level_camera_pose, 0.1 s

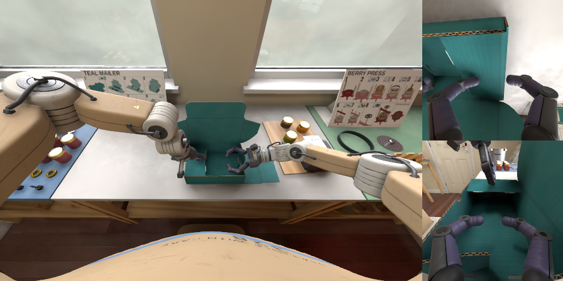R 64 539 310, -96 27 -2, -1 2 100, 30, tips 0 -23 130, 0 23 131. L -85 527 310, 10 94 32, -99 10 3, 45, tips 0 31 130, 0 -30 130. Base. Head 0 52. Camera 1403, 0 79 62, 100 0 0
R516635327404527498499502600030t500500500i500500500 L479632327510594532401510503045t500500500i500500500 B500500500 E500500

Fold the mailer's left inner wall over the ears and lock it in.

R516637326403523499499500600029 L478637327501592538400501500036t500494500i500504501 E501500
